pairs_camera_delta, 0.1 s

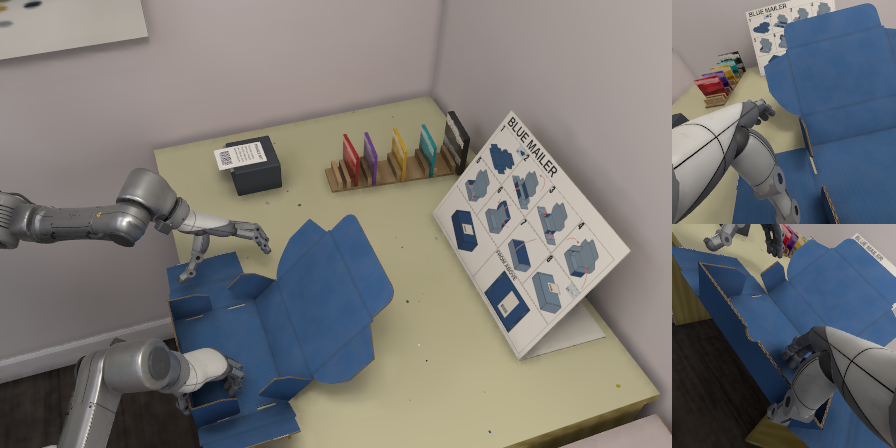R -233 305 1183, -5 73 68, 74 -43 52, 70, tips 12 8 134, 25 98 135, 6 90 135, -11 88 131. L -221 95 1329, 16 89 42, -88 32 -35, 104, tips 6 37 117, 25 -141 113, 7 -141 113, -11 -141 110. Base. Camera 1074, 1 -71 -71

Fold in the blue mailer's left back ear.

R: position x=-2 y=+10 z=+6 rotation rx=-2.0 ry=-1.3 rz=+1.2 grip=-2 thumb thumb_x=-1 thumb_y=+0 thumb_z=+0 index index_x=+0 index_y=-4 index_z=+1 middle middle_x=+0 middle_y=+1 middle_z=+1 ring ring_x=+0 ring_y=+0 ring_z=+0 | L: position x=+6 y=+7 z=-17 rotation rx=-5.0 ry=-2.2 rz=-3.5 thumb thumb_x=+0 thumb_y=+2 thumb_z=-2 index index_x=+0 index_y=+1 index_z=+0 middle middle_x=+0 middle_y=+1 middle_z=+1 ring ring_x=+0 ring_y=+0 ring_z=+0 | base forward=+0 left=+0 turn_left=+0.0
